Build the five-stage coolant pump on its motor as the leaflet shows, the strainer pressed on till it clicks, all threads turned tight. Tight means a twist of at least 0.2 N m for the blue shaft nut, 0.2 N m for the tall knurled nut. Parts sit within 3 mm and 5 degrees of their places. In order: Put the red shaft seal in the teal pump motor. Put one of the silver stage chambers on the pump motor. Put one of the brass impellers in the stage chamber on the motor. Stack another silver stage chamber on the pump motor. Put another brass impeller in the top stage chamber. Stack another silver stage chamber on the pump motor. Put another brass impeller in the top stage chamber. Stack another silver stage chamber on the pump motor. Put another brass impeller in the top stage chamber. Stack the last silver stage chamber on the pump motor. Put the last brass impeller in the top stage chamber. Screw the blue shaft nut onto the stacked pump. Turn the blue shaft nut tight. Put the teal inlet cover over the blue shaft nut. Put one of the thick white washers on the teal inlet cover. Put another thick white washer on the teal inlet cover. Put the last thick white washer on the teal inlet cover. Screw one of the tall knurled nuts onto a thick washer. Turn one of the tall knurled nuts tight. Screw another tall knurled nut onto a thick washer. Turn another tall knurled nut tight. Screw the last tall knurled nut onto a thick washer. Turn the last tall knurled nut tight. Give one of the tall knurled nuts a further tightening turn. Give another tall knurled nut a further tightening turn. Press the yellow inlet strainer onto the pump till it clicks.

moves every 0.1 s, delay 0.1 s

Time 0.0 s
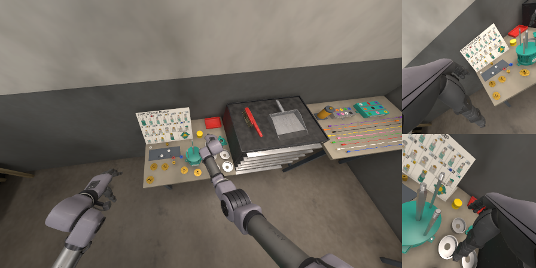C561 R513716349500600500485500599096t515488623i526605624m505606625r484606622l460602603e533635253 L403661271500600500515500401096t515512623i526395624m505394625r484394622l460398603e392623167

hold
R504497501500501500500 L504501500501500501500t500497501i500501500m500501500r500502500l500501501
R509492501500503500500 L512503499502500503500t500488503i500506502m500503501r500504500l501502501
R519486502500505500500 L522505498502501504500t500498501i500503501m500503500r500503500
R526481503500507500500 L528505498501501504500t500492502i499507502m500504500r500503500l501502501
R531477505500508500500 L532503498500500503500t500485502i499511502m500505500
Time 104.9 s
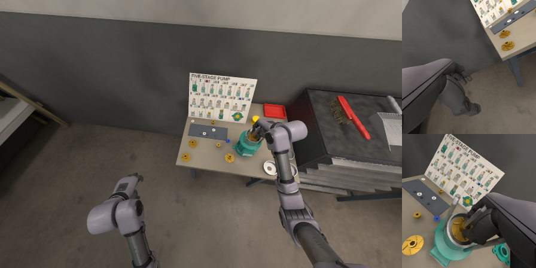C561 R572654336486599498494501600005t513531624i521557625m505545563r488543556l472540550e586644241 L429664269495600498512499401059t515490625i524416626m505416625r486415622l464416609e463652182

R500517497500506500500
R500515498500503500500
hold
hold
R501515497500502500500
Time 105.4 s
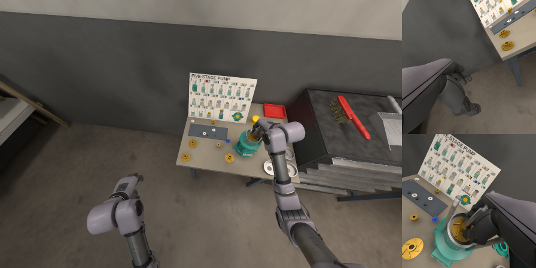C561 R572655336486599499501501600005t512531623i521557625m505545563r488543556l472540550e584645240 L429664269495600498512499401059t515490625i524416626m505416625r486415622l464416609e463652182

R501515496501504500500t505527490i498477488
R501515496t502509498i500492497
R501515496500502500500t500499500i500499500
Ri500500499
Rt500499500i500501500
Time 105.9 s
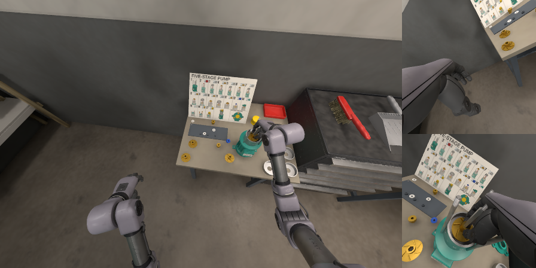C561 R572655336486599501505500600007t512530623i521559625m505545563r488543556l472540550e583645240 L429664270495600498512499401059t515490625i524416626m505416625r486415622l464416609e463652182

Rt500499500
Rt499496501i500502500
Rt501494501i501506500m500499503r500499503l500499503
R500513496t502494502i501508501m500499506r500499505l500499504
R499507496t502493503i501508501m500500506r500499505l500499504
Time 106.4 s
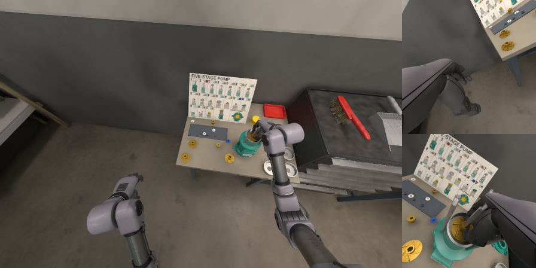C561 R572655336486599501505500600008t513530622i522562624m505544566r488542558l473539553e583645239 L429664269495600498512499401059t515490625i524416626m505416625r486415622l464416609e463652182

R499499497i501508501m500500506r500499506l500499505
R499488498t502490503i500507501m500500505r500499505l500499504
R500475499t501495502m500499504r500499504l500499504
R501464501t500502500i500499500
R500461501t500504499i500496500
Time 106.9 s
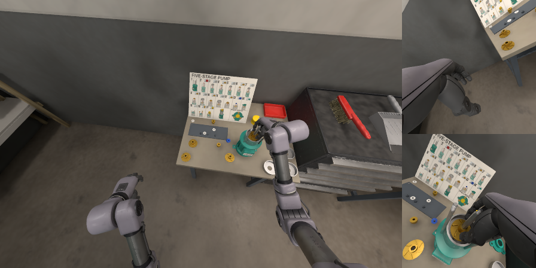C561 R572647335486599500505501600020t515522626i523570626m505543573r489540565l473538559e584644242 L429663269495600498512499401059t515490625i524416626m505416625r486415622l464416609e463652182

R500465500
R500471500
R500480500
R500486500
R500494500
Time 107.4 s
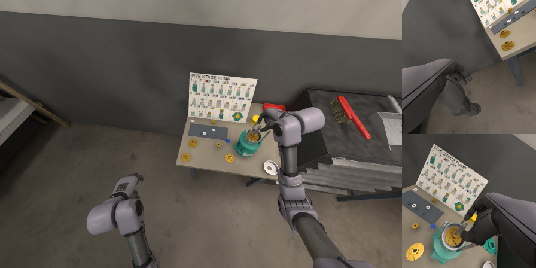C561 R572632335486599500505501600014t515526624i522567626m505543574r489540566l473538560e586639251 L429664269495600498512499401059t515490625i524416626m505416625r486415622l464416609e463652182

hold
hold
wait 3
Rt499496501i500506501m500500505
R500500500t499485502i502518502m500505523
Rt500472501i503527501m500529544
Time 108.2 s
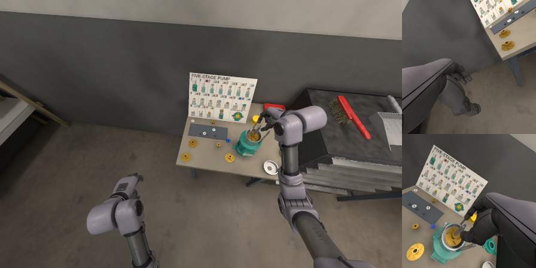C561 R572631335486599500505501600023t515521626i523575627m505543583r489540566l473538560e586639252 L429664269495600498512499401059t515490625i524416626m505416625r486415622l464416609e463652182

Rt500468497i503530497m500552542
Rt501477496i502520496m500554524
Rt500488497m500534506
Rm500517500
Ri500501500m500508499
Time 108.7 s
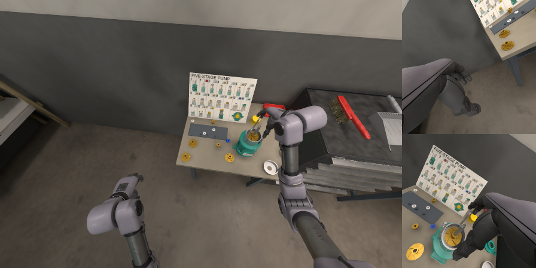C561 R572631335486599500505501600096t515488623i526605624m505604625r489540566l473538560e586639252 L429664269495600498512499401059t515490625i524416626m505416625r486415622l464416609e463652182

Rm500503500
R501500499t500502501i499493501m500497500
R506500497501502500500t500506501i499489501m500493500
R512501496502505499500t500509501i499489500m500490500
R516502494503506498500t500510501i499490500m500490500
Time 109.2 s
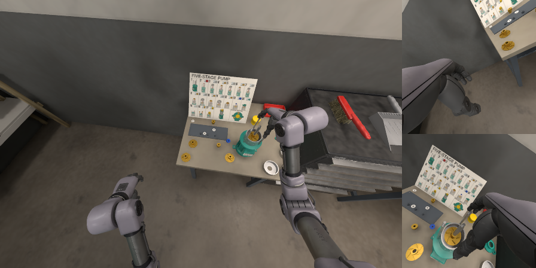C561 R574631335486599502508499600090t515494624i525598625m505600625r489540566l473538560e589639250 L429664269495600498512499401059t515490625i524416626m505416625r486415622l464416609e463652182

R519506492502507498500t500510500i499487501m500489500
R519511491502507498500t500510500i500496501m500489500
R519515493503508498500t500510500m500489500
R522521492504509498500t500511500m500490500
R527528490504511497500t500511500m500490500
